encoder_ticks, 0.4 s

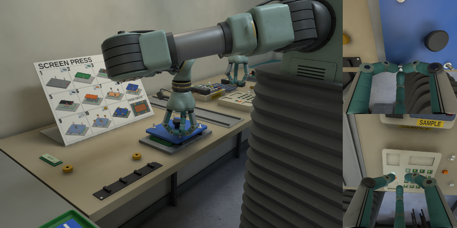R joints 93 37 -102 91 -116 95 -52, 542 -212 920, 0 0 -100, -24 -97 0, 25, tips 0 -20 147, 18 10 147, -18 10 146. L joints 70 65 -91 134 -140 99 -8, 333 289 853, 0 0 -100, 67 -74 0, 9, tips 0 15 132, 11 -6 133, -10 -4 132. Torso joints 375. Base. Camera -328 826 1229, 75 -57 -34, -60 -80 0
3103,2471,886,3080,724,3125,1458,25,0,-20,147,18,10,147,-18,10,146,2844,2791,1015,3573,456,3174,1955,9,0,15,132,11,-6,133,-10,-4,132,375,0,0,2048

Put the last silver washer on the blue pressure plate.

3104,2471,885,3080,724,3125,1459,25,0,-20,147,18,10,147,-18,10,146,2828,2787,1010,3562,445,3160,1959,0,0,11,130,7,-1,129,-9,-5,132,375,0,0,2048
